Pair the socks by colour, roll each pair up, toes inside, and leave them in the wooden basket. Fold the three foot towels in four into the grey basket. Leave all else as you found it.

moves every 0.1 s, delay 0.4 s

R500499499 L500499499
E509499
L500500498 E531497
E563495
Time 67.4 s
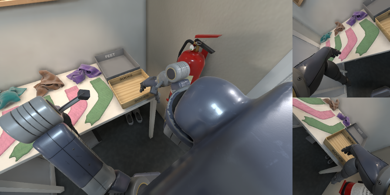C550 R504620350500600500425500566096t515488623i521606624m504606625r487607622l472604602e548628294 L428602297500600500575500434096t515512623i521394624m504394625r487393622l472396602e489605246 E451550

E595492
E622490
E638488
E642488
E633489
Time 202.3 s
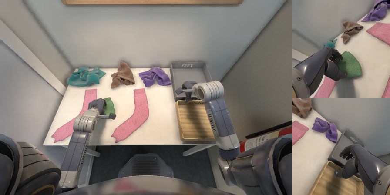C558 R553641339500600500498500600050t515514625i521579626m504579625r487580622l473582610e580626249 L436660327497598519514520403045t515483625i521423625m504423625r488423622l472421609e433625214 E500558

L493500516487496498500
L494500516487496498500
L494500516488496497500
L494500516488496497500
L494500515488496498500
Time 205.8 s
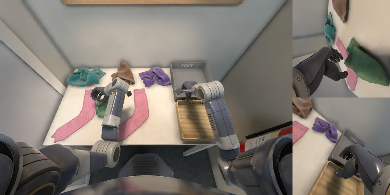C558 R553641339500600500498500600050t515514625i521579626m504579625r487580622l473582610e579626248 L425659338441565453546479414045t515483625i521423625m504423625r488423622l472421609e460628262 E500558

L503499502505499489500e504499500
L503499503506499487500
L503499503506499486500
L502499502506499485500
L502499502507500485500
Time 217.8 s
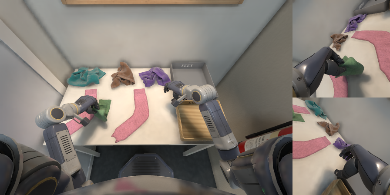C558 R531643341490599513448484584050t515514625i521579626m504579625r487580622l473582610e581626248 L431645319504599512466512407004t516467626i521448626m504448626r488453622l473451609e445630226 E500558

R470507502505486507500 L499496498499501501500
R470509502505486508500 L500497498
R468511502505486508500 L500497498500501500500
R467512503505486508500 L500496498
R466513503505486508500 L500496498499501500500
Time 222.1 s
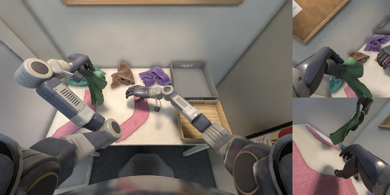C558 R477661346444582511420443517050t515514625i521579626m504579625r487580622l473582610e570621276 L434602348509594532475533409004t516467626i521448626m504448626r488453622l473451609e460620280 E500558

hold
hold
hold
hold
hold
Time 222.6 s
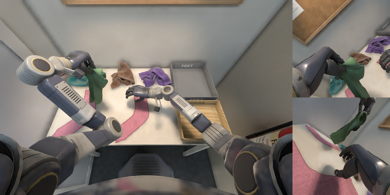C558 R477661346444582511420443517050t515514625i521579626m504579625r487580622l473582610e570621276 L435601350509594533476534409004t516467626i521448626m504448626r488453622l473451609e461619281 E500558

hold
hold
hold
hold
hold
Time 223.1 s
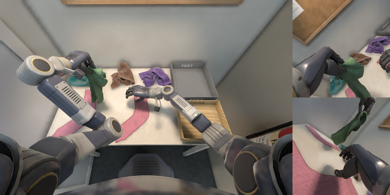C558 R477661346444582511420443517050t515514625i521579626m504579625r487580622l473582610e570621276 L435601350509594533476534409004t516467626i521448626m504448626r488453622l473451609e461619281 E500558

hold
hold
hold
L500500500500501500500
L501500505500503500500
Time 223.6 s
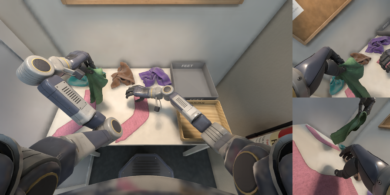C558 R477661346444582511420443517050t515514625i521579626m504579625r487580622l473582610e570621276 L435601350509594533476534409004t516467626i521448626m504448626r488453622l473451609e461619281 E500558

L501499510501506500500
L502499515501510500500
L503500518501512500500
L502501518501514499500
L502501516501515499500
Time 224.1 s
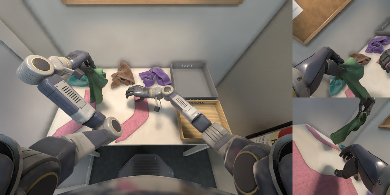C558 R477661346444582511420443517050t515514625i521579626m504579625r487580622l473582610e570621276 L435601352510594533475534409004t516467626i521448626m504448626r488453622l473451609e460619282 E500558

L503502513501515500500
L503503510502516500500e493489514
L503503507502516499500
L503504505501515499500
L502505503500514500500
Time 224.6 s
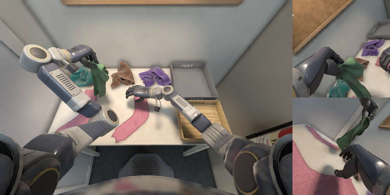C558 R477661346444582511420443517050t515514625i521579626m504579625r487580622l473582610e570621276 L436602360517594531457535417004t516467626i521448626m504448626r488453622l473451609e456613290 E500558

L502507500500512500500
L503513495500508501500
L504520490500504501500
L504525486499502501500
L503526484499502502500
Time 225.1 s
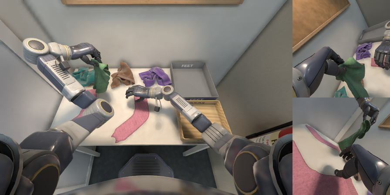C558 R477660346444582511420443517050t515514625i521579626m504579625r487580622l473582610e570621276 L438604365526593526435537434004t517467626i521448626m504448626r488453622l473451609e451608296 E500558

L502523483499501502500
L501520482498500502500
L500518480498499502500
L500517479498499502500
L501516477498499502500
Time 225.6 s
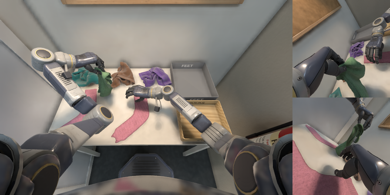C558 R477660345444582511420443517050t515514625i521579626m504579625r487580622l473582610e570621276 L440614361528594522427535441003t517467626i521448626m504448626r488453622l473451609e451614290 E500558

L501515476498499502500
L501513476498499502500e505510480
L501511477498499502500e505508482
L501508481
L500505486499500501500
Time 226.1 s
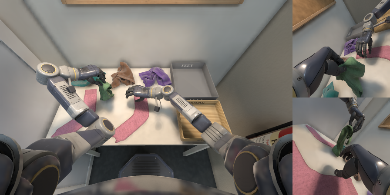C558 R477660346444582511420443517050t515514625i521579626m504579625r487580622l473582610e570621276 L440626349523595519426530440003t517467626i521448626m504448626r488453622l473451609e453621280 E500558

L500502492
hold
hold
hold
hold
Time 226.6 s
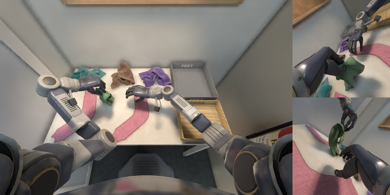C558 R477661346444582511420443517050t515514625i521579626m504579625r487580622l473582610e570621276 L440632339520596517426526438003t517467626i521448626m504448626r488453622l473451609e454626270 E500558

hold
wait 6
L500502495
L500505490500499500500
L499508486500498500500
L499510483500498501500
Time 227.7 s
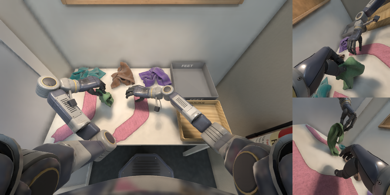C558 R477661346444582511420443517050t515514625i521579626m504579625r487580622l473582610e570621276 L440632338520597517426526438003t517467626i521448626m504448626r488453622l473451609e454626269 E500558

L499512481500498501500
L498513480
L498514481500498500500
L498514481499498500500
L497514480499498500500
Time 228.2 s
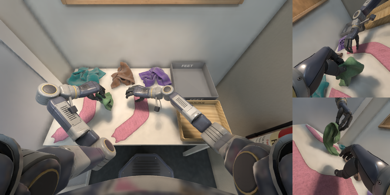C558 R477661346444582511420443517050t515514625i521579626m504579625r487580622l473582610e570621276 L439637332519597517428525436003t517467626i521448626m504448626r488453622l473451609e454629262 E500558

L497513481500498500500
L497514481500498500500
L497514481500498500500
L496515481500498500500
L495515482500498500500
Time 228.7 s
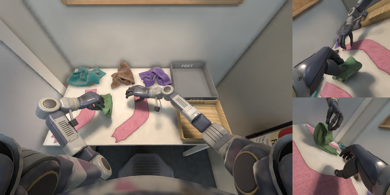C558 R477661346444582511420443517050t515514625i521579626m504579625r487580622l473582610e570621276 L438644323518597517430525433003t517467626i521448626m504448626r488453622l473451609e452631246 E500558

L495515483500498500500
L495515483500498500500
L494516482500498500500
L494516482500497500500
L493515483
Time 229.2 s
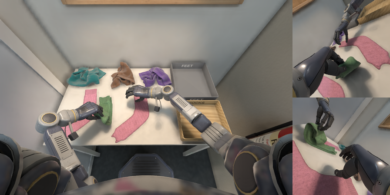C558 R477661346444582511420443517050t515514625i521579626m504579625r487580622l473582610e570621277 L435653312517597518433525430003t517467626i521448626m504448626r488453622l473451609e448630229 E500558

L493515483501498500500
L494514484501498500500e498493482
L494513486501498500500
L494510489
L496507491500499500500
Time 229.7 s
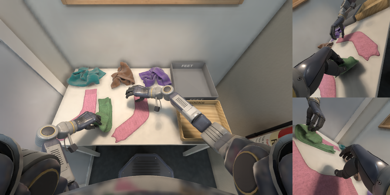C558 R477661346444582511420443517050t515514625i521579626m504579625r487580622l473582610e570621277 L432661304517597518436525428003t517467626i521448626m504448626r488453622l473451609e446627216 E500558

L498503495
hold
L500500499
hold
hold
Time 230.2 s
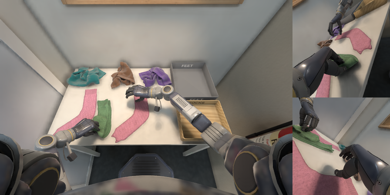C558 R477660346444582511420443517050t515514625i521579626m504579625r487580622l473582610e570621277 L429667297516597520438526426004t517467626i521448626m504448626r488453622l473451609e447624209 E500558

hold
Lt499487496i500506498m500501498r500496500l499496500
Lt498497498i500494501m500493499r500489501l500492500
Lt498503499i500490500m500488500r500486501l499485501
Lt498505499i499488500m501489500r500491500l500490500
Lt499505500i500488499r500492499l499491500
Li500496499m500498500l500495499
Li500501499
